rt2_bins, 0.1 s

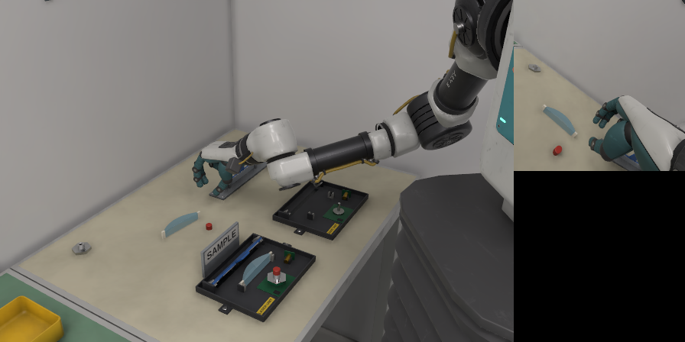R 402 -539 887, 24 -23 -94, 73 -60 33, 24, tips 15 27 124, 24 66 125, 7 66 125, -10 41 63, -22 40 58. Base. Camera 388 471 1477, -8 -87 -48, -100 9 -1

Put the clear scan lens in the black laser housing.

0 141 132 124 134 130 121 180 128 128 128 128 128 128 128 128 128 128 128 128 128 128 128 128 128 128
